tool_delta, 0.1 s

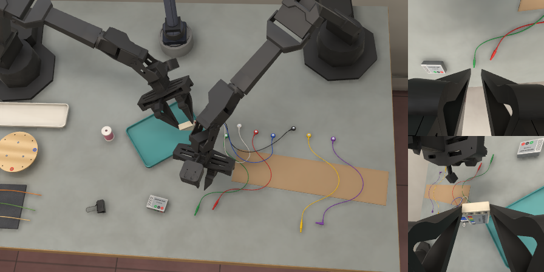R -173 1401 724, 46 75 -48, -87 49 -7, 39. L -134 1465 572, -15 90 -41, 94 0 -35, 15. Camera 1541, -8 90 44, 100 9 0

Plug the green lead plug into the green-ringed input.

R500500500500500500496 L496495522499493499500
